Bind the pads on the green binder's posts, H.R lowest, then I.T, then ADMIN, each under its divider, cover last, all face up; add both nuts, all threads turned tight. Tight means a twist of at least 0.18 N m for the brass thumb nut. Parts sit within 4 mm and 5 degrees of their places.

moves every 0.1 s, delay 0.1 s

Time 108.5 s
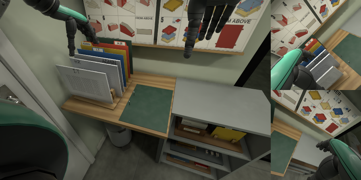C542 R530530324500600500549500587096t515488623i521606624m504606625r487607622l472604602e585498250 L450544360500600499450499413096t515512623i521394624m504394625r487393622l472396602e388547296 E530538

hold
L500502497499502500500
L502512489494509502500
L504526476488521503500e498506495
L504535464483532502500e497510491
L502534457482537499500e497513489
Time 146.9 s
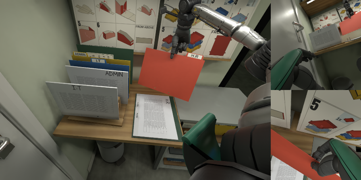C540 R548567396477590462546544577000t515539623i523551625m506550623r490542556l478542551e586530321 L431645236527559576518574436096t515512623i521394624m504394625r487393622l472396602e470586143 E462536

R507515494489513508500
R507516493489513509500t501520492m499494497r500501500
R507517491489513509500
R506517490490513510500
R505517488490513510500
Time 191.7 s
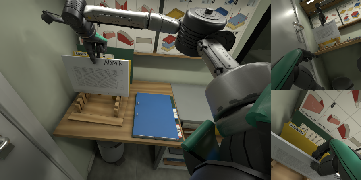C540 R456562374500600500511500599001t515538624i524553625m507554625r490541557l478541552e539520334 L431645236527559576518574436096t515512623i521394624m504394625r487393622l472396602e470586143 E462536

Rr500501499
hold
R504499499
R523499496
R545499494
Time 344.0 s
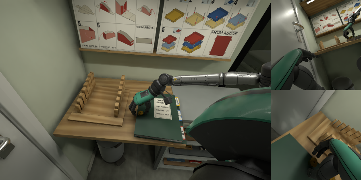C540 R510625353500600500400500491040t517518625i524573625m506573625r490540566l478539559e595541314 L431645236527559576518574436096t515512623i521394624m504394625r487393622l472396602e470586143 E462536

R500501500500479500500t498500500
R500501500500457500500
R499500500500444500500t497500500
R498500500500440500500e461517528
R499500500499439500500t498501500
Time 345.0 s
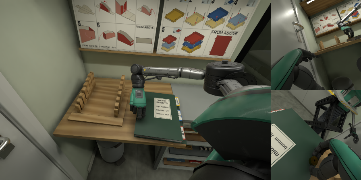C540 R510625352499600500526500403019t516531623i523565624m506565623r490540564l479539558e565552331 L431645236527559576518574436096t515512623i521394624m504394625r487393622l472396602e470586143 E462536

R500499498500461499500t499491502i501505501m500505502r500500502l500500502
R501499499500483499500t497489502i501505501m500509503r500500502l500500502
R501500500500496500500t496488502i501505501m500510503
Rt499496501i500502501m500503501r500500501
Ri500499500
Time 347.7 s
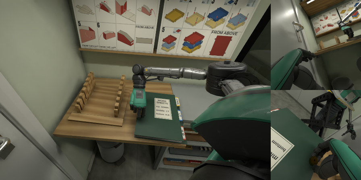C540 R510625351500600500498500400012t507533623i524563624m505559623r490542556l478542551e569551329 L431645236527559576518574436096t515512623i521394624m504394625r487393622l472396602e470586143 E462536

Rt500499500i500502500m500502500
Rt501498500i500503500m500503500
Rt502494500i500506500m500506500r500500501
Rt506490501i500509501m501511502r500499503l500500501
Rt506492501i499509501m501508502r500499506l501497503
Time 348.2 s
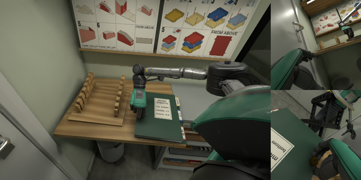C540 R510625351500600500497500400027t509526623i524569625m505566623r490541558l478541552e570551329 L430645236527559576518574436096t515512623i521394624m504394625r487393622l472396602e470586143 E462536

Rt505496501i499508501l501498505
Rt503499501m500501501r500499503l500500504
Rm500501501r500500502l500500503
Rr500500502
Rt501500500i500497500r500501502l501499502
Rt501505500i500498500m500498500
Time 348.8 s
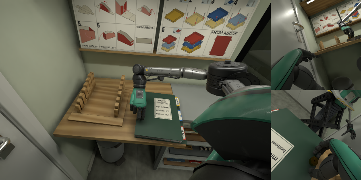C540 R510625351500600500497500400037t514522624i523576625m506571625r490540565l478539558e570551330 L430645236527559576518574436096t515512623i521394624m504394625r487393622l472396602e470586143 E462536

R500500500t501508499i500497500m500497499r500501500l501500500
R500497501500493500500t501505499m500498499
R500492501500486500500t500498500m500502500l500501500
R500489501500481500500t500494501m500504501r500500501l500500501
R500489503500480500500t500494501m500504501
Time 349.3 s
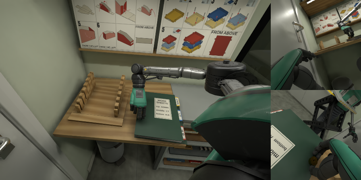C540 R510623351500600500510500400031t515526624i523573625m506570625r490541565l479539559e568551330 L430645236527559576518574436096t515512623i521394624m504394625r487393622l472396602e470586143 E462536

R499493505500480500500
R497497507500481499500
R495499507500481499500
R494499508500480500500
R493500507500480500500
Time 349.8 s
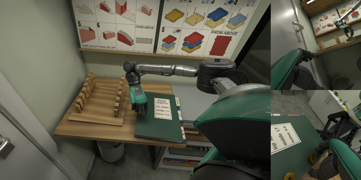C540 R509621354500600500540500408037t515521625i523573625m506573626r490540566l479539559e562551332 L430645236527559576518574436096t515512623i521394624m504394625r487393622l472396602e470586143 E462536

R492500505500481500500
R494501502501481500500e488496504
R496502499501481500500e492493503
R497502498500487500500i501500500e495495502
hold
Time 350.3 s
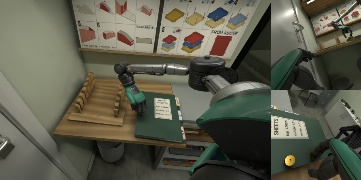C540 R506621356500600500569500428038t515521625i523574626m506573625r490540566l479539559e555550334 L431645236527559576518574436096t515512623i521394624m504394625r487393622l472396602e470586143 E462536

hold
Ri500498500
hold
R500503501i500497500
R500505501
R500507501
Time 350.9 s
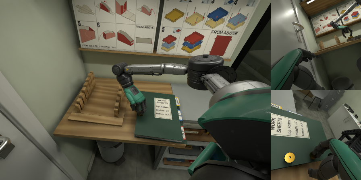C540 R506620356500600499572499431038t515521625i524575626m506573625r490540566l479539559e554549335 L431645236527559576518574436096t515512623i521394624m504394625r487393622l472396602e470586144 E462536

R500510501m501501500
R500512501i500496500
R500513502
R500513502
Rm500502500
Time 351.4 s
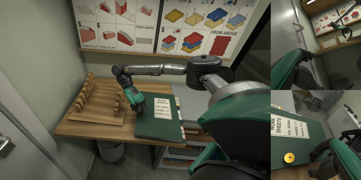C540 R506621356502600499572498431037t515521625i524574625m507573625r490540566l479539559e553550336 L431645236527559576518575436096t515512623i521394624m504394625r487393622l472396602e470586144 E462536

R500513502
hold
Ri500496500
R500514502
R500516502m499501501
R500518502
R500519502501501503500
R501519503501507503500
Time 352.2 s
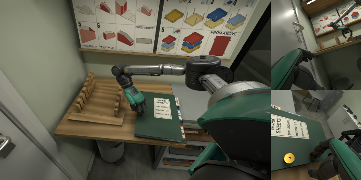C540 R506621357503600499572497431037t515521625i524573624m506573624r490540566l479539559e553550336 L430645236527559576518575436096t515512623i521394624m504394625r487393622l472396602e470586145 E462536

R502519504502515503500i500497501m500502502
R503519505502520503500i500498502m499503503
R503519505502521503500
R503519505502520503500i499500502
R503519505502520503500i499502502
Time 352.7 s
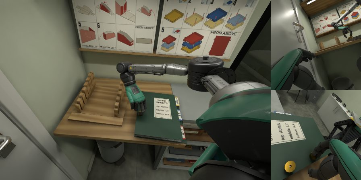C540 R507621358502600498549497413036t515521625i524569625m506574625r490540566l479539559e555551335 L430645236527559576518575436096t515512623i521394624m504394625r487393622l472396602e470586145 E462536

R502519504502514503500
R501520503502507502500i500505502
R500520503i500507502
Ri500508502m500500503
Ri500509502
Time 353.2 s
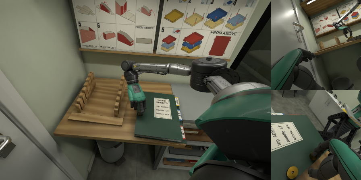C540 R508621358502600498539497408036t515521625i523568625m506575625r490540566l479539559e557551335 L430645236527559576518575436096t515512623i521394624m504394625r487393622l472396602e470586145 E462536

R501520503503507502500i500510501m500498502
R503520503503514502500i500511501
R504520503503518501500i500512502
R504519503503518501500i500513502m499496503
R503519503503513501500i501515502
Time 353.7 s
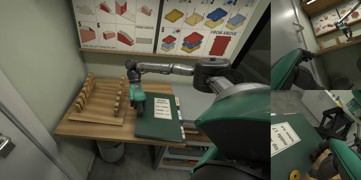C540 R509621358501600497523497403036t515521625i523567624m507577625r490540566l479539559e559551334 L430645236527559576518575436096t515512623i521394624m504394625r487393622l472396602e470586145 E462536

Ri501516502m499494502
Ri502517502
Ri502518502m498493502
R500519502503503499500i502519502m498492502
R501519502503507499500i502521502m498491502
R503520502503512500500
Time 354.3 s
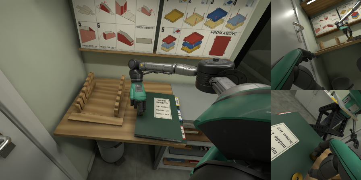C540 R509621358500600497515497401037t515521625i523569625m507577625r490540566l479539559e562551334 L430645236527559576518575436096t515512623i521394624m504394625r487393622l472396602e470586144 E462536

R504520502503516500500i502519501m498490502
R504520502503516500500i502519501m498489502
R502520503504512499500i502519501m498489501
Ri501504500m498490501
R500519506504503499500i499488500
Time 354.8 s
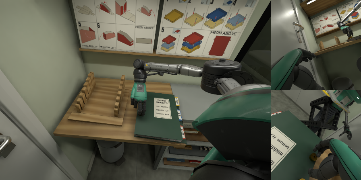C540 R511621358499600497495497400046t515521625i525590626m507574624r490540566l479539559e566551333 L430645236527559576518575436096t515512623i521394624m504394625r487393622l472396602e469586145 E462536

Ri499485499
Rm498492503
R500517506i499495499
R500512504
R500507503i499497500
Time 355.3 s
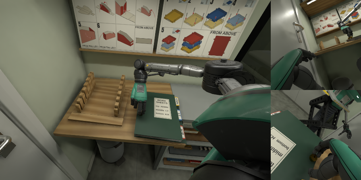C540 R511621357499600497495497400038t515521625i524575625m506573624r490540566l479539559e566551332 L430645236527559576518575436096t515512623i521394624m504394625r487393622l472396602e469586145 E462536

R500502502i500499500m498494503
R500499500
R499500500
Rm500498499
Rm500500499
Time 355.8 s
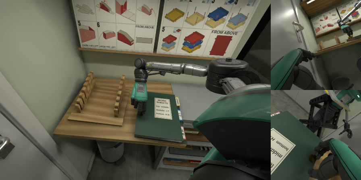C540 R511620356500600499494499400034t515521625i524573625m504568628r490540566l479539559e569549330 L431645236527559576518574436096t515512623i521394624m504394625r487393622l472396602e470585143 E462536

Rm500502499
Rm501504499
Rm502505499
R501499500
R501495503m501502499
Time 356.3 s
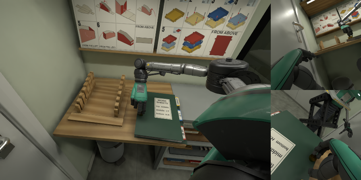C540 R511620356500600500493500400036t515521625i524573625m506572626r490540566l479539559e569549330 L431645236527559576518574436096t515512623i521394624m504394625r487393622l472396602e470585143 E462536

R501491508
R501491519m500501500
R503493529
R504497535
R504500535
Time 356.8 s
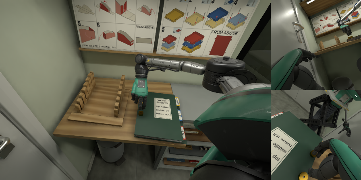C540 R512617363500600500493500400037t515521625i524573625m506573625r490540566l479539559e566549331 L430645236527559576518574436096t515512623i521394624m504394625r487393622l472396602e470586143 E462536

R503504531
R502506525
R502507516
R501506508
hold
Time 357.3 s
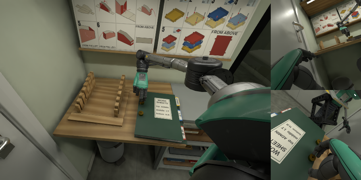C540 R514619377500600500493500400037t515521625i524573625m506573625r490540566l479539559e552551334 L431645236527559576518574436096t515512623i521394624m504394625r487393622l472396602e470586143 E462536

R500502500
hold
hold
R499501501
R498502502
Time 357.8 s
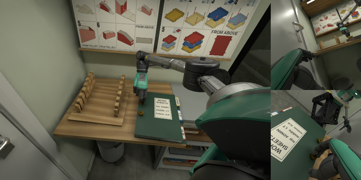C540 R514620378500600500493500400037t515521625i524573625m506573625r490540566l479539559e552551334 L431645236527559576518574436096t515512623i521394624m504394625r487393622l472396602e470586143 E462536

R498504501
R499506500
R500509500
R500512500i500501500
R500515500
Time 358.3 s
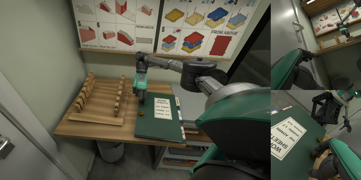C540 R513621378500600500493500400037t515521625i524572625m506573625r490540566l479539559e550552335 L431645236527559576518574436096t515512623i521394624m504394625r487393622l472396602e470586144 E462536

R501517501500501500500
R502517502501508500500i500504502
R504517502502515500500m500504502
R505516502502519500500i500507503m500505503
R505516502502520500500m500505503
